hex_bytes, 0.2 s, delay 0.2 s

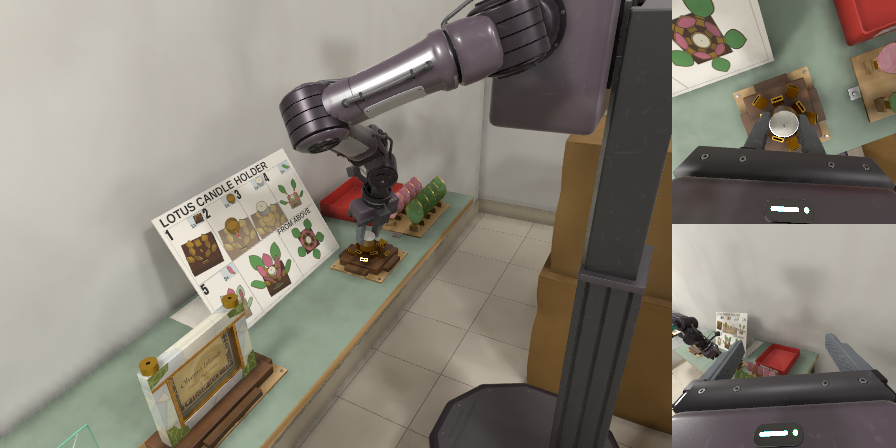R 438 316 1518, -99 12 -4, -3 13 99, 110. L 24 634 1079, -18 94 29, 84 0 54, 37. Base. Camera 713, -4 48 87, 100 9 0

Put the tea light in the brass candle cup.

8008008008008008000007F17FC82B800800800B26800800800
